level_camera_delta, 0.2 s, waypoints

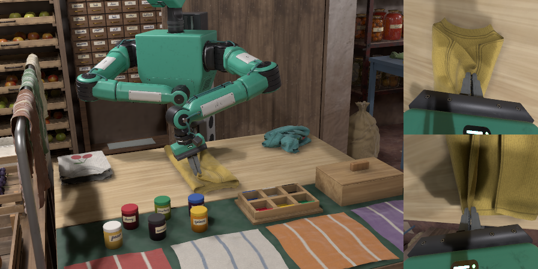R -50 652 1840, 24 97 9, -91 26 -32, 4. L -40 645 1515, 25 96 9, -91 26 -32, 3. Base. Camera 1462, -1 32 95, 100 4 0

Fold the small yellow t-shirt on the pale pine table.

R500499501498500506537 L501498500498500506537 B500500500
